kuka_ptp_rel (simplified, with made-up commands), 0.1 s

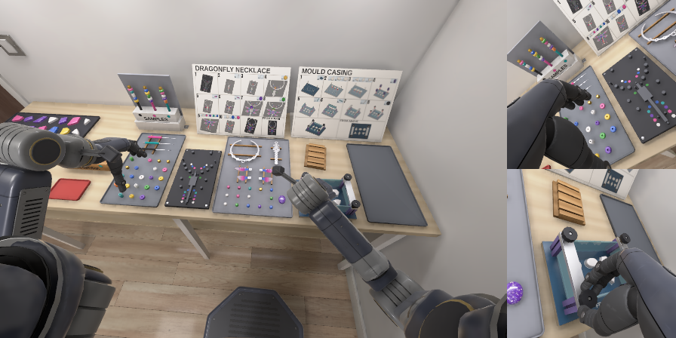R joints 38 26 -79 110 -12 -107 76, 433 -148 83, 1 1 -100, 77 -63 0, 19, tips 15 29 124, 25 62 126, 6 64 126, -10 42 56, -22 42 51. L joints 89 53 -61 119 58 -92 9, 404 369 229, 0 0 -100, -100 0 0, 96, tips 15 12 123, 21 -106 124, 4 -106 125, -13 -107 122, -28 -104 102. Torso joints 660. Base. Camera 108 8 664, 60 5 -80, 9 -100 0

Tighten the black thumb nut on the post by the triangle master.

R: PTP_REL {A1 -0.03, A2 0.06, A3 0.02, A4 -0.02, A5 0.05, A6 -0.02, A7 0.02}
R: GRIP(20.2)
R: SET_thumb({thumb_x 0.3, thumb_y -2.5, thumb_z 0.1})
R: SET_index({index_x 0.1, index_y 1.8, index_z 0.1})
R: SET_middle({middle_x 0.0, middle_y 2.0, middle_z 0.3})
L: PTP_REL {A1 -0.01, A2 0.00, A3 0.00, A4 -0.05, A5 0.00, A6 0.02, A7 -0.03}
